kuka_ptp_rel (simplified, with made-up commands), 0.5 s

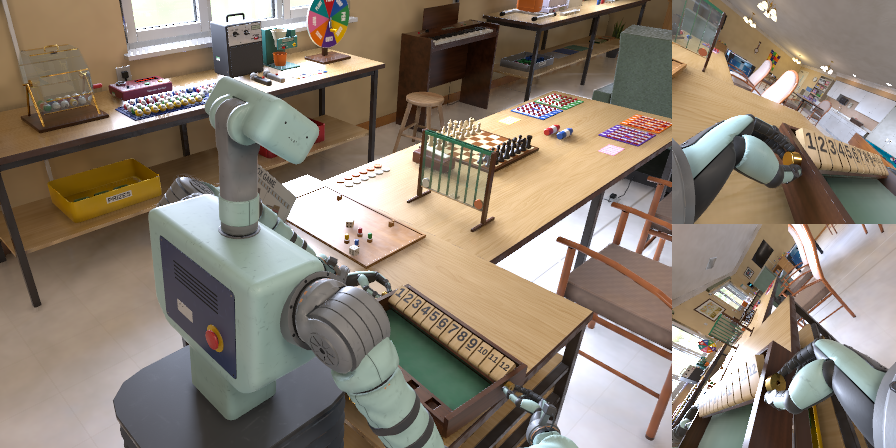R joints 13 28 9 60 132 -76 27, 478 -313 44, 10 99 -1, 93 -10 -34, 13, tips 13 21 104, 12 57 105, 6 38 59. L joints 57 42 -100 62 41 50 89, 521 108 46, -10 -97 -21, -99 10 -1, 15, tips 13 -24 104, 20 -52 105, 5 -52 105. Torso joints 303. Base. Camera -421 -702 973, 59 63 -50, 73 -68 1

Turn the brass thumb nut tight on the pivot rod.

R: PTP_REL {A1 0.03, A2 0.00, A3 -0.01, A4 -0.05, A5 0.00, A6 -0.01, A7 -0.01}
R: GRIP(7.5)
R: SET_thumb({thumb_x -16.4, thumb_y 6.6, thumb_z 0.1})
R: SET_index({index_x 15.2, index_y -6.0, index_z 0.2})
L: PTP_REL {A1 0.01, A2 -0.03, A3 -0.01, A4 -0.06, A5 -0.01, A6 0.02, A7 0.03}
L: GRIP(0.3)
